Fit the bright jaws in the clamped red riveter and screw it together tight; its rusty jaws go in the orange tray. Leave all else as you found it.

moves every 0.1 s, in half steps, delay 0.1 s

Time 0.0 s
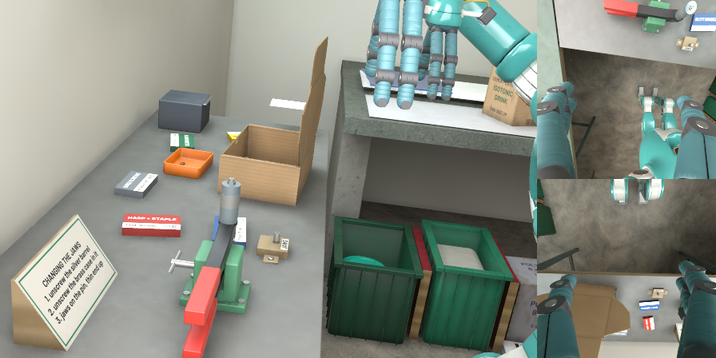C521 R574551517499600501498501400126t500425646i512574647m488574647e583508590 L534533422500600499502501600126t500575645i512426647m488426647e593509390

hold
B502498498
B508493493
B516485485
B524478478
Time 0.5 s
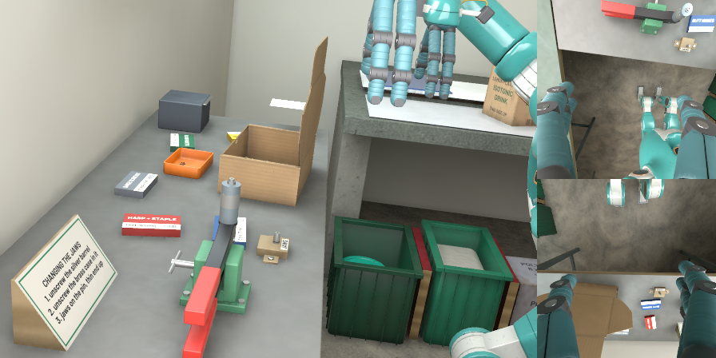C521 R573551519499600501497501400126t500425646i512574647m488574647e582508592 L532533425500600500503500600126t500575645i512426647m488426647e591509392

B530472473
B534468469
B537465467
B537465466
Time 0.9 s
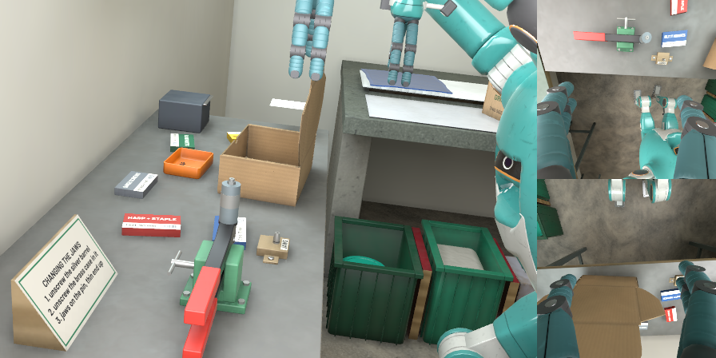C521 R562551540499600501489501401126t500425646i512574647m488574647e578508609 L513534450500600499512501599126t500575645i512426647m488426647e571509409

B535467468
B531471471
B525476476
B519482482
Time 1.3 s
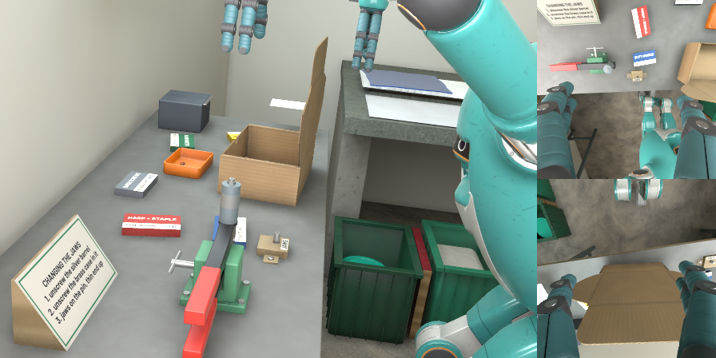C521 R552551564500600500480500402126t500425646i512574647m488574647e575508632 L495534479500600499521501598126t500575645i512426647m488426647e548509433

B512489489
hold
hold
hold
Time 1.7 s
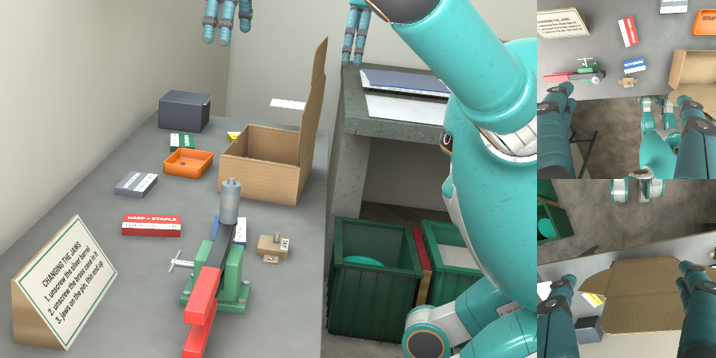C521 R549551571500600500477500403126t500425646i512574647m488574647e574508641 L490534487500600499524501597126t500575645i512426647m488426647e540509443

hold
hold
hold
hold
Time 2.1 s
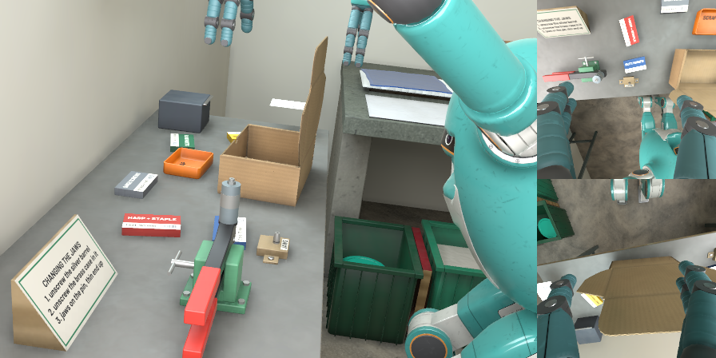C521 R550551571500600501477501403126t500425646i512574647m488574647e574508640 L490534487500600499523501597126t500575645i512426647m488426647e541509443

L502510492500536500500t500498500i500502500m500502500
L502520486500572500500t500490500i500510500m500510500
L503528478500594500500t500488500i500512500m500512500
L505528477500604500500t500489500i500511500m500511500e507520473
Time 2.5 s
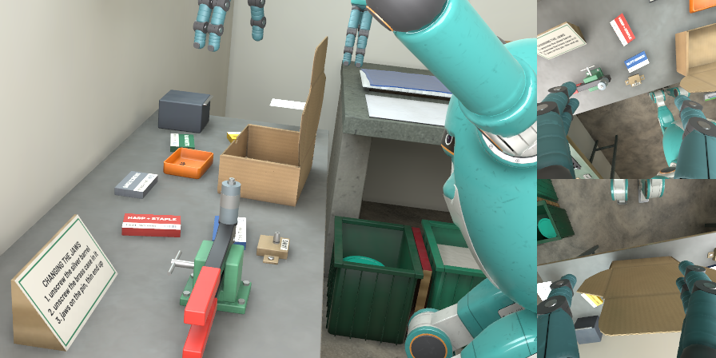C521 R550551571500600501477501403126t500425646i512574647m488574647e574508640 L491536485500600499555501584120t500570646i512432647m488432647e541511441

L505530477500608500500t500492500i500511500m500511500e509520471
L505530477500610500500t500493500i500511500m500511500e507522473
L504530476500610500500t500494500i500511500m500511500e506522475
L504530476500610500500t500494500i500511500m500511500e508522475
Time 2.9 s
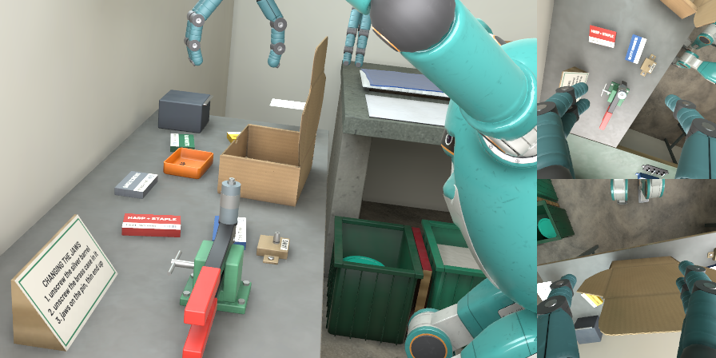C521 R550551571499600501477500403126t500425646i512574647m488574647e574508640 L492543480500600499598500519096t500558646i512446647m488446647e542516435

L504530476500610500500t500494500i500511500m500511500e507520477
L504530476500610500500t500493500i500511500m500511500e510520476
L501530477500610500500t500492500i500511500m500511500e509520478
L501530477500610500500t500491500i500512500m500512500e509520480
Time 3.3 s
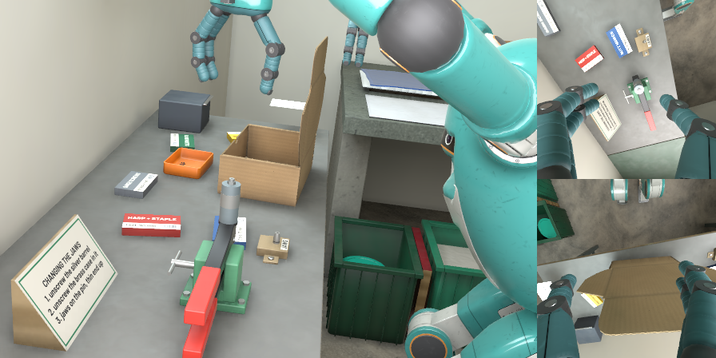C521 R550551571499600501477500403126t500425646i512574647m488574647e574508640 L493549475500600500582500442076t500551646i512458647m488458647e544520429

L503530478500610500500t500491500i500512500m500512500e511516480
L503530478500610500500t500491500i500510500m500510500e512514481
L503530478500610500500t500491500i500506500m500506500
L501530477500610500500t500489500i500504500m500504500
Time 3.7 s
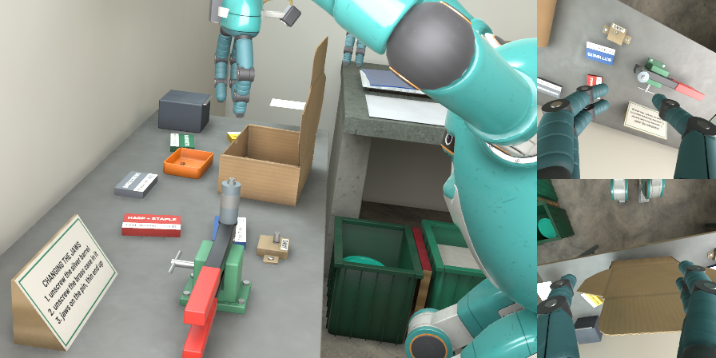C521 R550551571500600501477501403126t500425646i512574647m488574647e574508640 L493556470500600500515500401053t500541646i512470647m488470647e546524425

L500530479499610502500i500501500m500501500
L500530479499610502500t500492498i500508498m500508498
L502530480500610500500t500497500i500501500m500501500
L502528480500610500500t500493498i500505499m500505499
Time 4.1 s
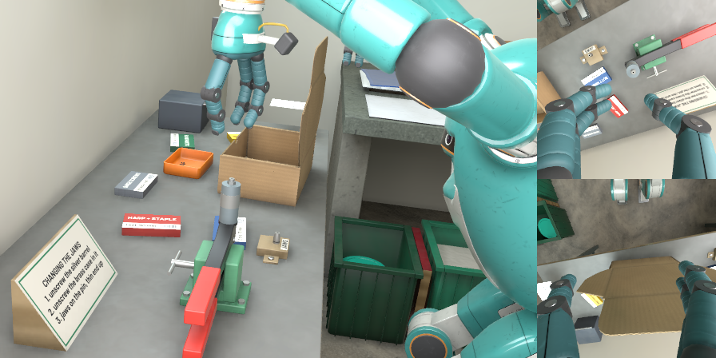C521 R550551571500600501477501403126t500425646i512574647m488574647e574508640 L493562465500600500438500421038t500531645i512475646m488475646e549528421

L502530482500610500500t500498501i500497501m500497501e517502487
L502532486499610502500t500499500e514504488
L503532490499610502500e509508490
L501534492498608499500
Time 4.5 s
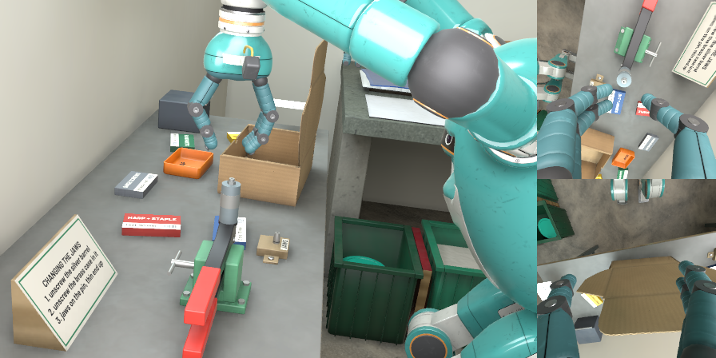C521 R550551571499600501477500403126t500425646i512574647m488574647e574508640 L494569462500600500400500490037t500528645i512474647m488474647e552529418

L501530496500598500500
L501526498500582500500
L501516498500550500500
hold
